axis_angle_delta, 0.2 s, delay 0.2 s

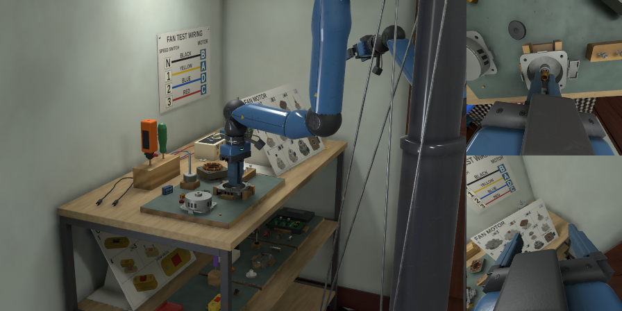R 496 -214 403, 91 0 -42, -1 -100 0, 94. L 377 324 67, 0 0 -100, 33 -94 0, 15. Base. Camera -1265 1230 713, 84 -46 -29, -48 -88 0

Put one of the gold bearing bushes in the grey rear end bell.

right position: 0.0 0.0 0.0
left position: 0.0 0.0 -1.4; gripper: 0.0
base: 0.0 0.0 0.0
